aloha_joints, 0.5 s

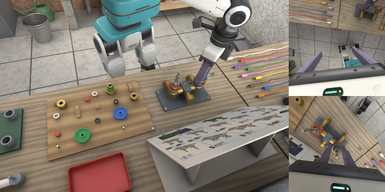R joints 108 -1 -122 53 -55 77 28, 566 -20 948, 0 0 -100, -29 96 0, 42. L joints 144 50 -106 108 131 -104 59, 341 228 1179, 0 0 -100, 0 -100 0, 128. Torso joints 355. Base. Camera 771 -459 1429, -43 36 -83, 57 82 6
[2.517, 0.873, -1.850, 1.892, 2.284, -1.823, 1.026, 1.00, 1.884, -0.024, -2.138, 0.929, -0.961, 1.342, 0.488, 0.33, 0.355, 0.000, 0.000, 0.000]

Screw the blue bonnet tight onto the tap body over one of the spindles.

[2.517, 0.872, -1.850, 1.889, 2.284, -1.824, 1.025, 1.00, 1.911, -0.043, -2.208, 0.928, -0.886, 1.310, 1.549, 0.25, 0.355, 0.000, 0.000, 0.000]
